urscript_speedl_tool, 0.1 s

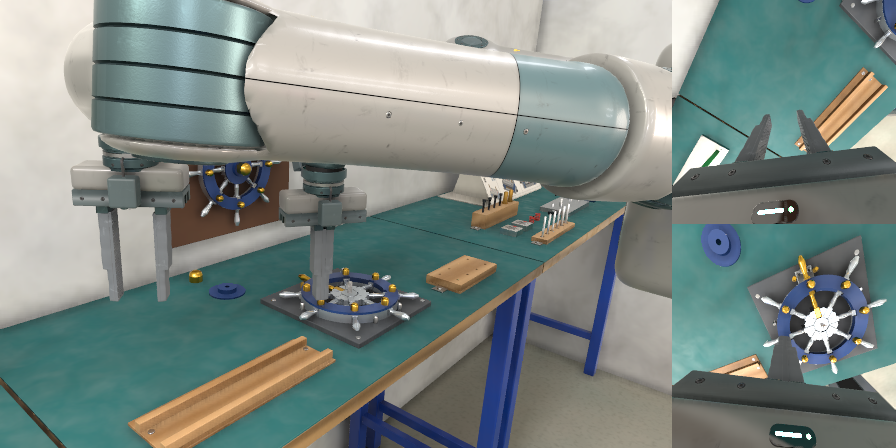R -10 353 786, 1 100 0, 94 0 33, 0. L -244 293 634, 0 100 0, 100 0 8, 48. Base. Camera 1186, 1 29 96, 100 -4 0

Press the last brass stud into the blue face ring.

speedl(in_tool([0.000, 0.003, 0.011, 0.00, 0.00, 0.00]), a=5) # right
rq_move(255) # right
speedl(in_tool([-0.001, 0.004, -0.004, 0.00, 0.00, 0.00]), a=5) # left
rq_move(159) # left
set_base([0.000, 0.000, 0.00])
